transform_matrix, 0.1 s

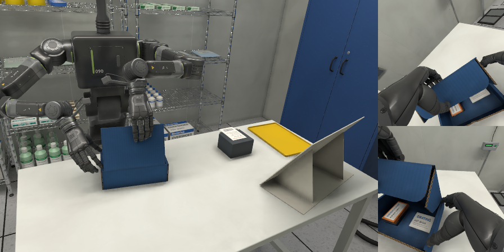R 502 -111 87, 6 57 -82, 99 -12 -1, 96, tips 17 -10 124, 22 102 125, 0 103 127, -13 102 121, -28 101 104. L 533 22 188, -10 2 -100, -99 9 10, 53, tips 14 -13 124, 21 -80 125, 4 -80 125, -13 -80 121, -28 -83 109. Base. Camera 1394 -168 658, -81 37 -45, 39 92 6
right matrix: 0.101 0.993 0.065 0.502 0.811 -0.120 0.573 -0.111 0.577 -0.005 -0.817 0.087; gripper: 0.096; thumb: 0.017 -0.010 0.124; index: 0.022 0.102 0.125; middle: 0.000 0.103 0.127; ring: -0.013 0.102 0.121; little: -0.028 0.101 0.104
left matrix: -0.089 -0.991 -0.097 0.533 -0.996 0.087 0.017 0.022 -0.008 0.099 -0.995 0.188; gripper: 0.053; thumb: 0.014 -0.013 0.124; index: 0.021 -0.080 0.125; middle: 0.004 -0.080 0.125; ring: -0.013 -0.080 0.121; little: -0.028 -0.083 0.109
base: 0.000 0.000 0.000

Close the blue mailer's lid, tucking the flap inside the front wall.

right matrix: 0.109 0.993 0.042 0.500 0.814 -0.114 0.569 -0.109 0.570 -0.028 -0.821 0.077; gripper: 0.083; thumb: 0.015 -0.001 0.126; index: 0.021 0.098 0.126; middle: 0.004 0.104 0.126; ring: -0.012 0.101 0.121; little: -0.028 0.101 0.105
left matrix: -0.088 -0.996 -0.016 0.514 -0.996 0.088 0.007 0.025 -0.006 0.016 -1.000 0.162; gripper: 0.062; thumb: 0.014 -0.006 0.124; index: 0.021 -0.085 0.125; middle: 0.004 -0.085 0.125; ring: -0.013 -0.085 0.121; little: -0.028 -0.088 0.109
